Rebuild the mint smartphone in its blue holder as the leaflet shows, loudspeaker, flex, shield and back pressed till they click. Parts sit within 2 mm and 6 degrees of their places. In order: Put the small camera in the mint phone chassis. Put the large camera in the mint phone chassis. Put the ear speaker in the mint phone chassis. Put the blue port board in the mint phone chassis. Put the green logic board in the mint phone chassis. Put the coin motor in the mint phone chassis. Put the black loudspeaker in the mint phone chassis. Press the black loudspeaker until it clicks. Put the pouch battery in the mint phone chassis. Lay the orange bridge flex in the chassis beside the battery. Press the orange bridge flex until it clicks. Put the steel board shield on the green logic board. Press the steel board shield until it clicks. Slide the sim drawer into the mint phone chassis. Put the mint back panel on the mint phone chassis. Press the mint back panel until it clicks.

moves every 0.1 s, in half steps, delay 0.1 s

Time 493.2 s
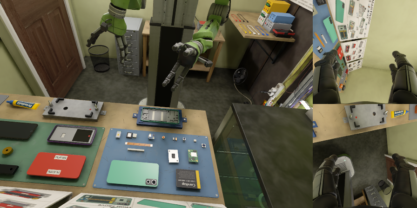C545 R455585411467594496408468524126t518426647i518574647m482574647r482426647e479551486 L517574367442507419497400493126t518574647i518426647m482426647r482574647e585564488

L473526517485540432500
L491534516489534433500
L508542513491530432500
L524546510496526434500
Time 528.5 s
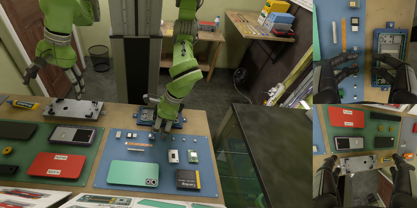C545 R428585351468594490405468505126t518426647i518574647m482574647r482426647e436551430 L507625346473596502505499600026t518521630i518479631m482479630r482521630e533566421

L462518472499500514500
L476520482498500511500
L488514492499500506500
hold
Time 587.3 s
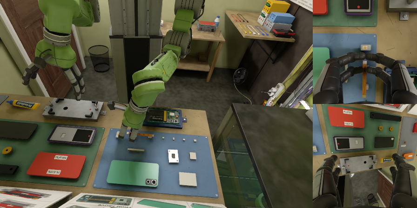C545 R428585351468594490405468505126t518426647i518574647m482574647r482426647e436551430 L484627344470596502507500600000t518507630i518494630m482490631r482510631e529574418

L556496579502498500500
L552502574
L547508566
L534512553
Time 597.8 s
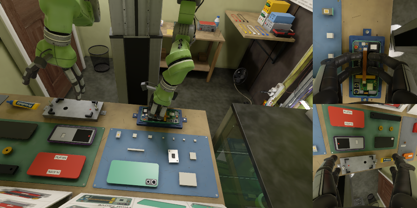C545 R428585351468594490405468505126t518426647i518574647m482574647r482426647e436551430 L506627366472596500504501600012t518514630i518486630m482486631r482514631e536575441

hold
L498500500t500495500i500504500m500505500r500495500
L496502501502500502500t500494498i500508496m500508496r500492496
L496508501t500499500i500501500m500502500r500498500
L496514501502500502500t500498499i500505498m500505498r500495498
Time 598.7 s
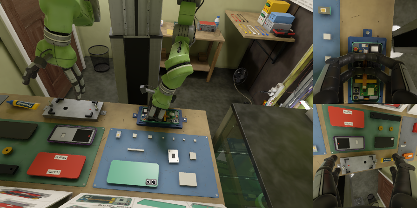C545 R428585351468594490405468505126t518426647i518574647m482574647r482426647e436551430 L505631366471596502504499600000t518508629i518493629m482493628r482507628e536576440

L496518503
L496522503m500497504r500503504
L497522505m500496505r500504505
Lm500495506r500504506
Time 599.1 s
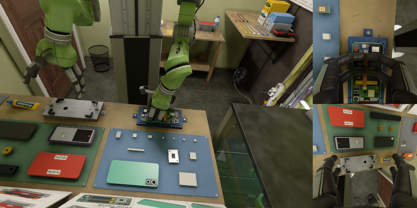C545 R428585352468594489405468505126t518426647i518574647m482574647r482426647e436551430 L504631366472596501504500600002t518509630i518491630m482494627r482507627e536576440

Lm500494506
Lm500494507r500505508
L499516504t500504500i500496500m500489507r500509508
L498504500501496504500t500509500i500491500m500481507r500517508
L499490496500488502500t500514500i500486500m500472506r500526507
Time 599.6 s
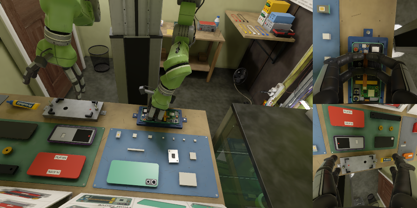C545 R428585352468594489405468505126t518426647i518574647m482574647r482426647e436551430 L505631366472596501504500600007t518511630i518489630m482493628r482507628e536576440

L503482485500478500500t500513502i500487501m500473504r500530506
Re500498500 L508482476500468498500m500480501r500521502e499504494
L510482468497464496500t500503501i500496500m500492499r500507499
L512486465495462497500t500500499m500506498r500493497
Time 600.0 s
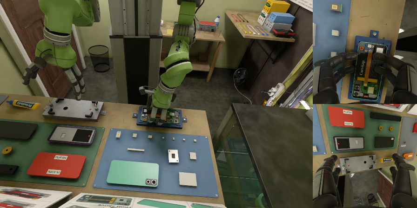C545 R428585351468594490405468505126t518426647i518574647m482574647r482426647e436551430 L505628362473596496486500599035t518526632i518475631m482463633r482537634e535576439

L513488463495462497500m500511498r500490497
L515490461495464497500r500491498
L515492461496464499500
L515492461494464499500
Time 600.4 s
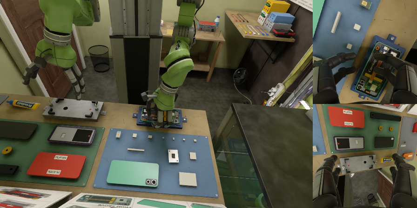C545 R428585352468594490405468505126t518426647i518574647m482574647r482426647e436551430 L508626354477597488463503593035t518525631i518474631m482472631r482528631e535576437

L517492458494464499500
L517494458494462499500
L517496458492462501500
L517496460492464501500
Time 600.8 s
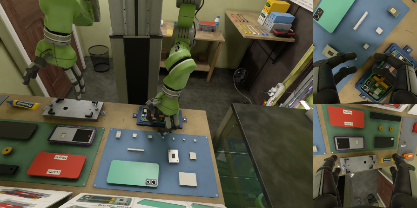C545 R428585351468594490405468505126t518426647i518574647m482574647r482426647e436551430 L512625345482596479439506579035t518525631i518474631m482474631r482526631e534576433

L519498460492464501500
L519498460493464503500
L519498460491464504500
L517498462491464504500
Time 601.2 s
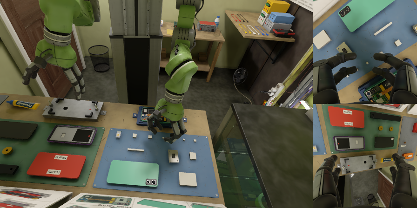C545 R428585351468594490405468505126t518426647i518574647m482574647r482426647e436551430 L516624334488594469418508557035t518525631i518474631m482474631r482526631e534576429

L518500464491464506500
L518502464489464506500
L518504466489466506500
L518504466487466508500
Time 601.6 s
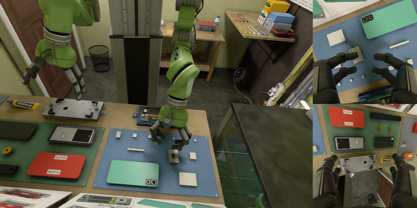C545 R428585351468594490405468505126t518426647i518574647m482574647r482426647e436551430 L520625326493592461406507533035t518525631i518474631m482474631r482526631e534576426

L517504470487466508500
L516508475489466508500
L512510479489470508500
L511512484489474508500
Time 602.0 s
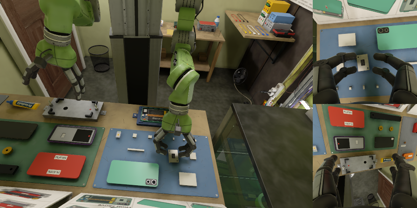C545 R428585351468594490405468505126t518426647i518574647m482574647r482426647e436551430 L523626320498589454401503512035t518525631i518474631m482474631r482526631e534577425

L507510493493484503500
L502504500496494501500
hold
hold
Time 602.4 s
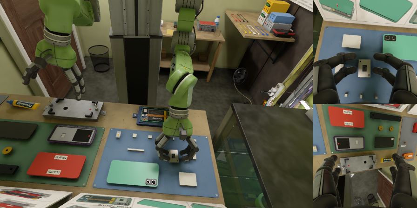C545 R428585351468594490405468505126t518426647i518574647m482574647r482426647e436551430 L525628317500586449400500499035t518525631i518474631m482474631r482526631e534577425

hold
L501508504
L503516504
L503518504
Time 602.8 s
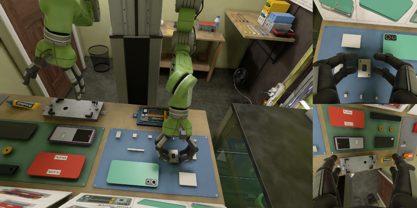C545 R428585351468594490405468505126t518426647i518574647m482574647r482426647e436551430 L525629317501586449400500499035t518525631i518474631m482474631r482526631e534577425

L501514504
hold
hold
hold
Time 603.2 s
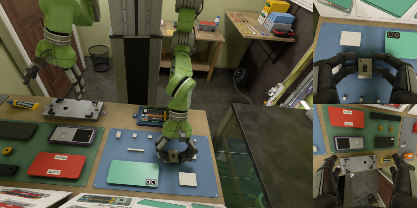C545 R428585351468594490405468505126t518426647i518574647m482574647r482426647e436551430 L525632317501586449400500499035t518525631i518474631m482474631r482526631e534578426

Lt500497500i500505500m500505500r500495500
L500500500
Lt500497500i500505500m500505500r500495500
Lt500497500i500503500m500504500r500497500
Lt500497500m500501500r500500499
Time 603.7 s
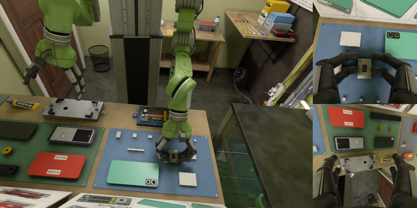C545 R428585351468594490405468505126t518426647i518574647m482574647r482426647e436551430 L525632317500586449400500499026t518522631i518480631m482478631r482522631e534578426

Lt500501500m500502499r500498499
Lt500500498i500504498m500505497r500494497
Li500505497m500506497r500493497
Li500504498
Lr500493498
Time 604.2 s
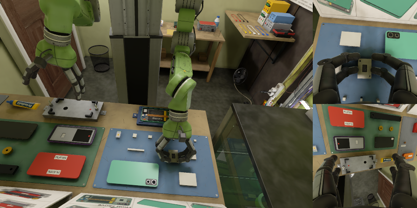C545 R428585351468594490405468505126t518426647i518574647m482574647r482426647e436551430 L525632317500586449400500499021t518521629i518484628m482478631r482522631e534578426

L501494504
L501484504
L500478508
L499478518
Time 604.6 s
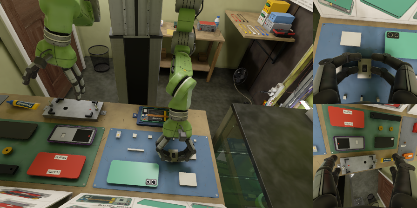C545 R428585351468594490405468505126t518426647i518574647m482574647r482426647e436551430 L525630317500586449400500499019t518520629i518485628m482478631r482522631e534578426

L500486522
hold
hold
hold
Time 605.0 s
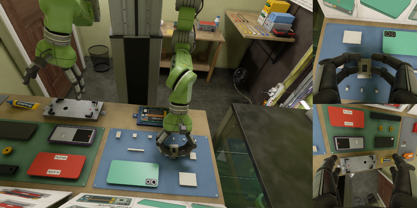C545 R428585352468594490405468505126t518426647i518574647m482574647r482426647e436551430 L525628321500586449400500499019t518520629i518485628m482478631r482521631e534577429

L502492520
L500484545502502502500
L500484567502504502500
L501486579502504502500
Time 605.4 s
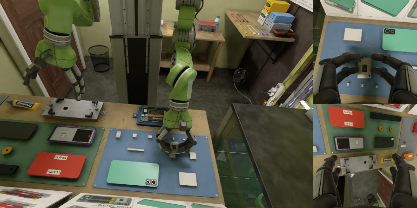C545 R428585351468594490405468505126t518426647i518574647m482574647r482426647e436551430 L525626324500586450400500500019t518520629i518485628m482478631r482521631e535577433

L501492591
L499496594502504500500
Re500498500 L501502593502504500500e512492587
L501504589502504502500
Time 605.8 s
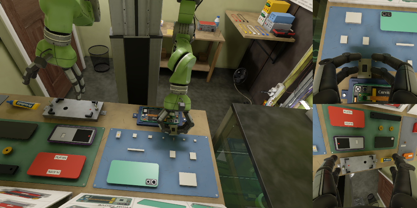C545 R428585352468594490405468505126t518426647i518574647m482574647r482426647e436551430 L525624345498587451400499503019t518520629i518485628m482478631r482521631e538575454

L501508579502504502500
L501512569
L501516551502502502500
L500518535
